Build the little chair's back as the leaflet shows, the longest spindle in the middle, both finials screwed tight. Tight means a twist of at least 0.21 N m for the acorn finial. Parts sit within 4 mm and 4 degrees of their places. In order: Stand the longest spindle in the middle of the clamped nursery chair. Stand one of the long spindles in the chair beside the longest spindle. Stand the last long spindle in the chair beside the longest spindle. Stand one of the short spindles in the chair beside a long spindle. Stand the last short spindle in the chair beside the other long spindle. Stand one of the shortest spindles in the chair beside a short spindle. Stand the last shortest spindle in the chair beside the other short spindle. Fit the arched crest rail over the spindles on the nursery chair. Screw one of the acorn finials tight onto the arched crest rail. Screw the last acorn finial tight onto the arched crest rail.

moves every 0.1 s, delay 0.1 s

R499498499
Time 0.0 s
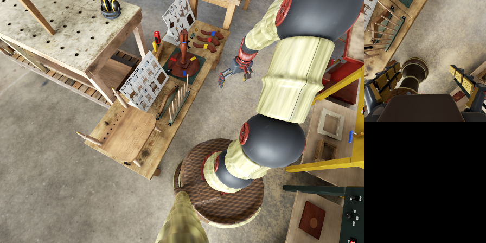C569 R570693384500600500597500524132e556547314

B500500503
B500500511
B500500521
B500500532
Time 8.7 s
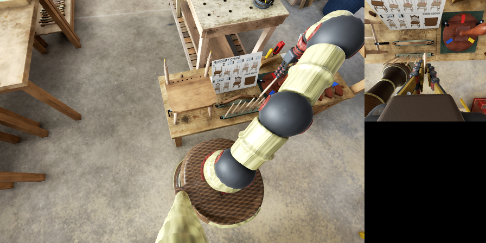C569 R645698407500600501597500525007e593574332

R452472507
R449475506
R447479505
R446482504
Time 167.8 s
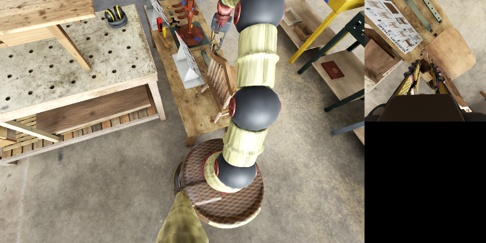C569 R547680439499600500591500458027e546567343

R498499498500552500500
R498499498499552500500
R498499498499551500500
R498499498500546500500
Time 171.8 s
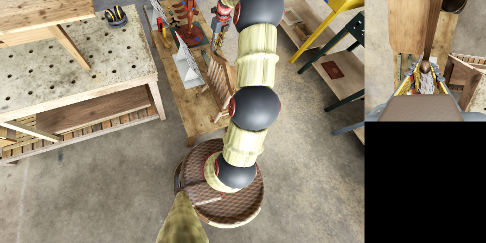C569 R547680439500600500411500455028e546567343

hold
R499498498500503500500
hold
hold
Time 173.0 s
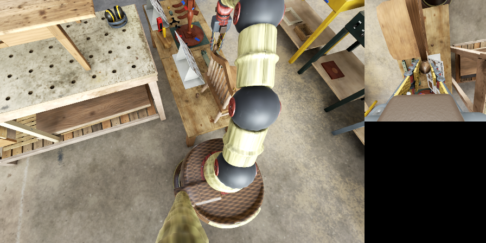C569 R547680439500600500402500480027e545567343

hold
R499498499500500500510
R499498499500500500509
hold
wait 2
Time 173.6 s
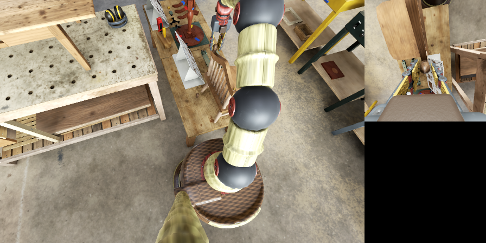C569 R547680439500600500402500480037e546567343

hold
R500498498500489500500
R500498498500470500500
R500498498500456501500
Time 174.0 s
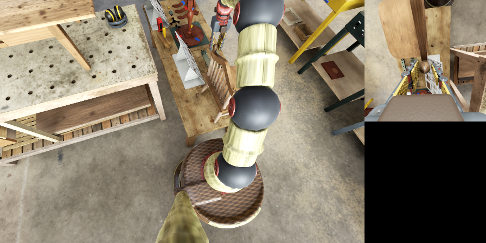C569 R547680439500600500405500468036e546567343

R500498499500451501500
R500498499500450500500
R500499499500450500500
R499499498500450500500
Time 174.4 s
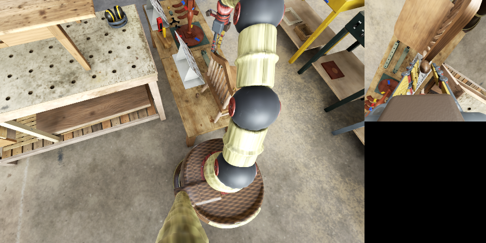C569 R547680439500600500450500413036e546567343

R500498498500451500500
R500497498500451500500
R500498499500450501500
R499498499500461501500
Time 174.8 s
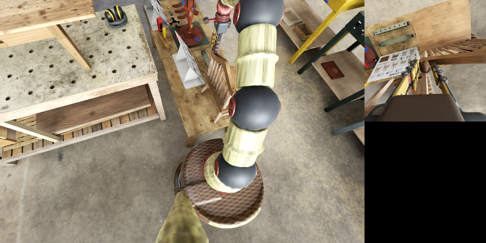C569 R547680439500600499521499402036e546567343

R500499499501481500500
hold
R500498498500500500500
R499498498500500500463
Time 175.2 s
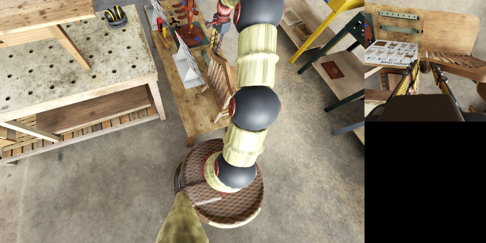C569 R547681439500600500546500411036e546567343

hold
hold
hold
hold
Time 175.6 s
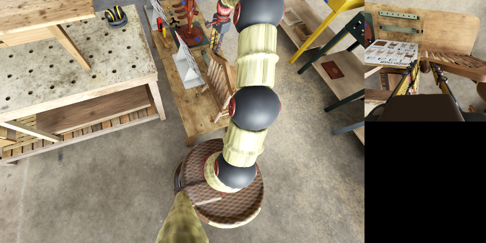C569 R547681439500600500546500411036e546567343

hold
R500498499
hold
hold
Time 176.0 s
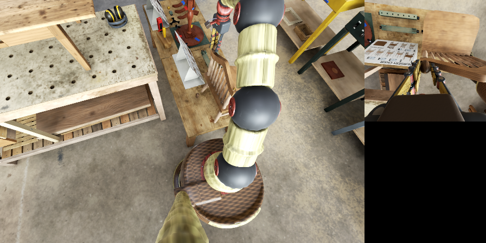C569 R547681439500600500546500411027e546567343

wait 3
R500497499
hold
hold
R500497498500523500500
R500497498500547500500
R500497498500557500500
R500497498500557500500
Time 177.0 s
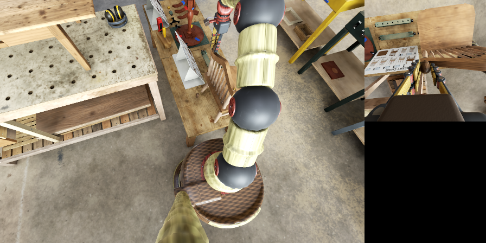C569 R547681439500600500505500400028e546567343

R500497498500557499500
R500497498500557499500
R499498498500557500500
R499498498500554500500
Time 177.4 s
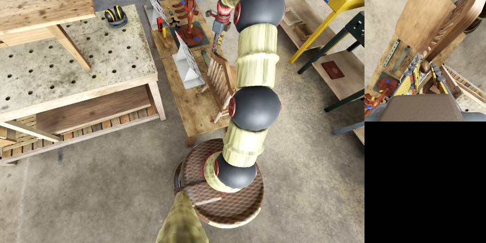C569 R548680439500600500437500422028e546566343

R500498498499534500500
R500498498499513500500
R500498497500503500500
hold
